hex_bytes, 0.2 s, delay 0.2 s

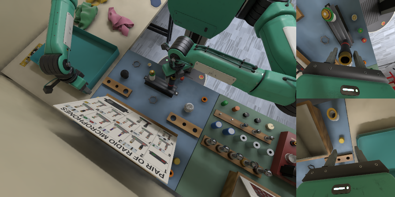R -344 597 267, -1 100 0, -84 -1 54, 58. L 101 597 316, 0 100 -1, 93 0 37, 53. Base. Camera 745, -4 94 33, 100 4 0

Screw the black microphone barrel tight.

8008008008008008007948047FD7FB7F67F42B5851800800800
